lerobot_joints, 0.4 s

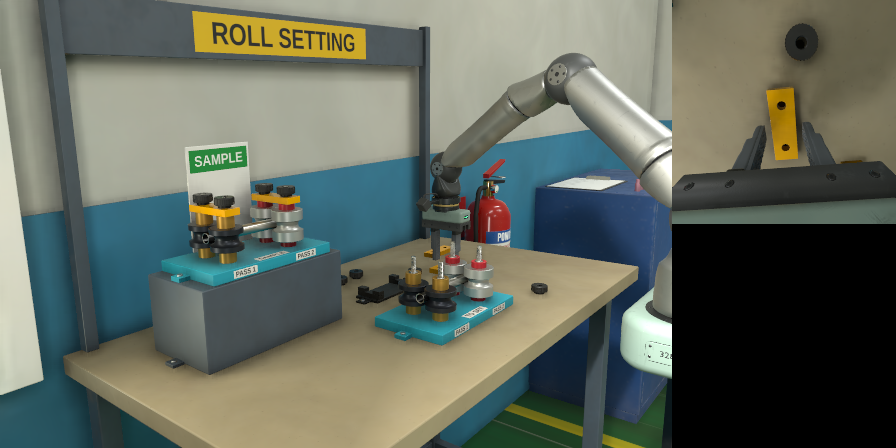R joints 115 47 16 83 -15 52 -94, -109 -585 883, 0 0 -100, 0 -100 0, 43. Torso joints 518. Base. Camera 1135 193 1272, -72 -66 -20, -67 74 -3
{"j1.pos": 114.7, "j2.pos": 47.4, "j3.pos": 16.3, "j4.pos": 82.8, "j5.pos": -15.1, "j6.pos": 52.0, "j7.pos": -94.2, "grip.pos": 39, "t1.pos": 518.5, "forward.pos": 0.0, "left.pos": 0.0, "turn_left.pos": 0.0}

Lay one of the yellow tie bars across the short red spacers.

{"j1.pos": 114.5, "j2.pos": 48.8, "j3.pos": 15.8, "j4.pos": 83.1, "j5.pos": -15.4, "j6.pos": 50.2, "j7.pos": -94.1, "grip.pos": 39, "t1.pos": 518.5, "forward.pos": -0.1, "left.pos": 0.0, "turn_left.pos": 0.0}
